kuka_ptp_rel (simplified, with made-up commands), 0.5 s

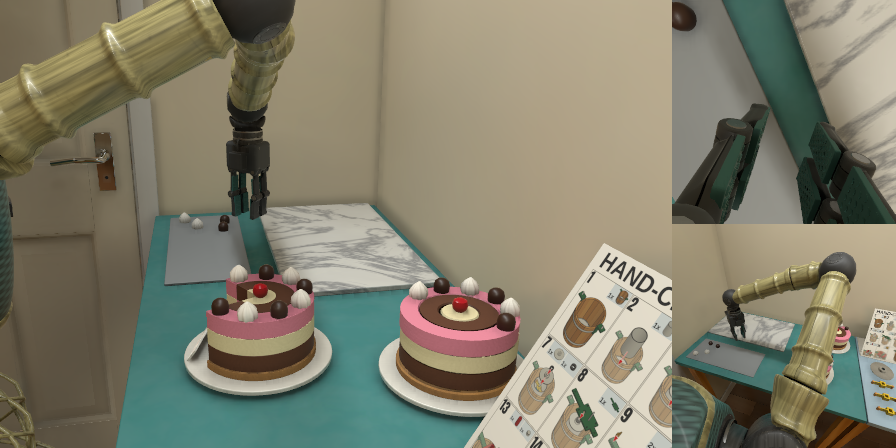R joints 123 28 56 111 113 65 40, 661 -34 88, -1 0 -100, 49 -87 0, 34. Torso joints 594. Camera 105 -1199 481, 53 79 -32, 83 -55 2

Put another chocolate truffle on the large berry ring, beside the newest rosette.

PTP_REL {A1 -3.51, A2 -10.95, A3 3.17, A4 -5.85, A5 1.24, A6 -1.00, A7 1.22}
